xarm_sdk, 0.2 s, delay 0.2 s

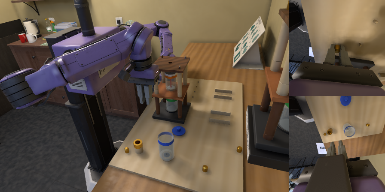R 448 -270 266, 0 0 -100, 100 0 0, 13. L 386 120 29, 0 -25 -97, 100 1 0, 17. Base. Camera 696 -769 627, -38 76 -53, 92 39 -10
right.set_servo_cartesian([448.4, -269.7, 265.8, 179.8, 0.0, 90.1])
right.set_gripper_position(117)
left.set_servo_cartesian([385.8, 120.4, 29.3, -180.0, 14.7, 90.4])
left.set_gripper_position(154)
base.move(0.0, 0.0, 0.0)

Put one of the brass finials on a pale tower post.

right.set_servo_cartesian([448.4, -269.6, 266.1, 179.8, 0.0, 90.1])
left.set_servo_cartesian([386.3, 120.5, 97.5, -180.0, 14.6, 90.4])
left.set_gripper_position(1)
